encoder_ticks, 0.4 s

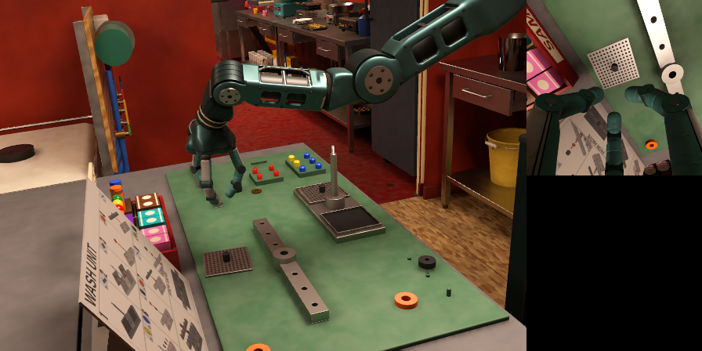R joints 17 56 45 -31 -75 -129, 646 -234 1054, 0 0 -100, -39 92 0, 30, tips 0 -23 152, 20 12 153, -20 12 152. Torso joints 797. Base. Camera 970 747 1487, -37 -85 -37, -90 43 -9
2246,2682,2565,1700,1192,579,30,0,-23,152,20,12,153,-20,12,152,797,0,0,2048

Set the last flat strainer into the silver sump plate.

2246,2683,2566,1700,1190,579,30,0,-23,152,20,12,153,-20,11,152,753,0,0,2048
